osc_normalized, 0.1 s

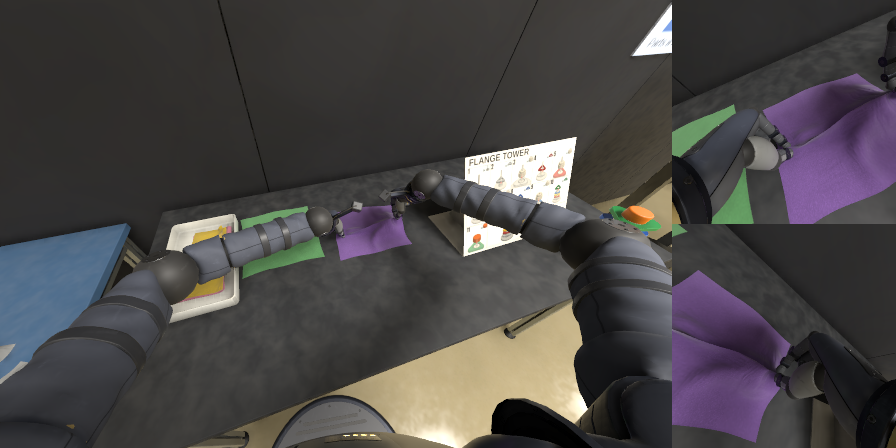R 649 -295 54, -2 -9 -100, 100 5 -2, 0, tips 16 40 123, 19 53 124, 6 45 63, -10 43 56, -22 41 51. L 623 -101 16, 1 -38 -93, -100 -7 1, 0, tips 15 -42 124, 16 -55 127, 6 -45 63, -10 -43 56, -22 -42 51. Base. Head -8 46. Camera 129 -11 581, 69 -10 -72, -14 -99 0

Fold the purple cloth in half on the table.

[0.000, 0.001, 0.011, 0.000, 0.000, 0.000, 1.00, 0.000, 0.000, 0.000, 0.000, 0.000, 0.000, 0.000, 0.000, 0.000, 0.000, 0.000, 0.000, 0.000, 0.000, 0.000, 0.000, 0.003, 0.029, 0.000, 0.000, 0.000, 0.99, -0.002, 0.006, 0.006, -0.002, -0.007, 0.006, 0.000, 0.000, 0.000, 0.000, 0.000, 0.000, 0.000, 0.000, 0.000, 0.000, 0.000, 0.000, 0.000, 0.000]
